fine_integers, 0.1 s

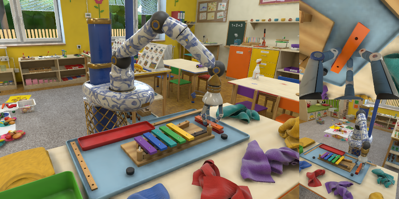R 566 153 33, 0 -1 -100, 15 99 -1, 28, tips 0 -30 147, 16 11 145, -13 10 146. Base. Camera 1041 -670 466, -70 63 -34, 67 74 1
56567,15299,3325,-2333,-31308,114,2791,0,-3000,14715,1611,1056,14502,-1315,1012,14574,0,0,0

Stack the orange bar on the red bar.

56575,15302,2923,-2336,-31312,116,1333,0,-2393,14516,1475,838,14432,-1116,597,14398,-12,-9,0
